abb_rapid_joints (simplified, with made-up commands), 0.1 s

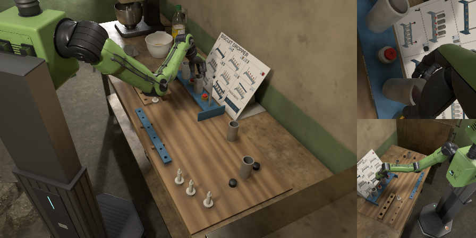R joints 31 22 77 -87 -4, 572 -398 152, -31 -29 -90, 94 -22 -25, 48, tips 15 15 124, 23 78 125, 6 78 125, -10 41 66. Torso joints 887. Base. Camera -622 -697 969, 71 24 -66, 32 -95 0
MoveAbsJ [30.9,22.0,77.1,-87.2,-4.0], v10, fine, tool0;
g_MoveTo 48.5;
Set_thumb [15.0,14.7,124.0];
Set_index [23.4,78.3,125.5];
Set_middle [6.1,78.0,125.0];
Set_ring [-10.4,40.7,65.6];
Set_torso [886.9];
Set_base [0.0,0.0,0.0];

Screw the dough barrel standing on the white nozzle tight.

MoveAbsJ [28.7,21.5,80.2,-84.6,-17.3], v150, fine, tool0;
g_MoveTo 41.1;
Set_thumb [15.0,19.1,124.0];
Set_index [24.0,76.2,125.5];
Set_middle [6.1,73.8,125.0];
Set_ring [-10.4,40.6,64.9];
